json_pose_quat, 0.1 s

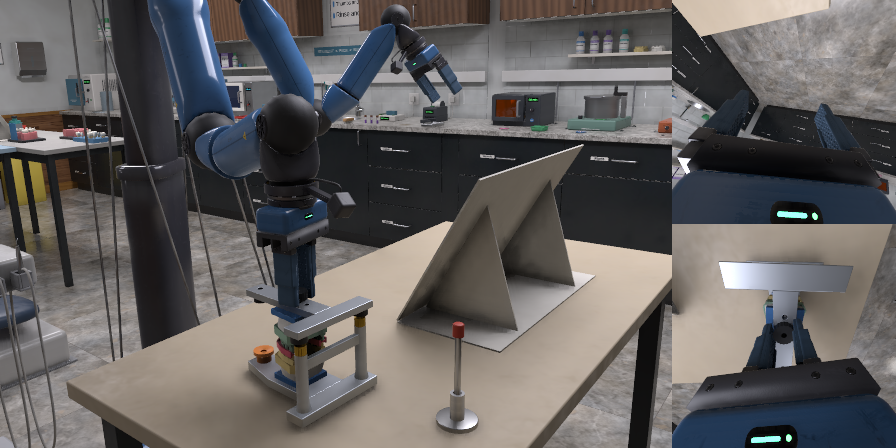R 401 -583 141, 0 0 -100, -34 -94 0, 27. L 549 341 350, 55 14 -82, -57 78 -24, 94. Base. Camera 631 -1333 439, -22 94 -25, 98 21 -4
{"right": {"position": [0.401, -0.583, 0.141], "rotation": [0.001, 0.985, -0.171, -0.001], "gripper": 0.027}, "left": {"position": [0.549, 0.341, 0.350], "rotation": [0.296, -0.327, 0.897, -0.028], "gripper": 0.094}, "base": [0.000, 0.000, 0.000]}

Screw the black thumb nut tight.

{"right": {"position": [0.401, -0.584, 0.141], "rotation": [0.001, 0.986, -0.167, -0.002], "gripper": 0.042}, "left": {"position": [0.550, 0.340, 0.350]}}
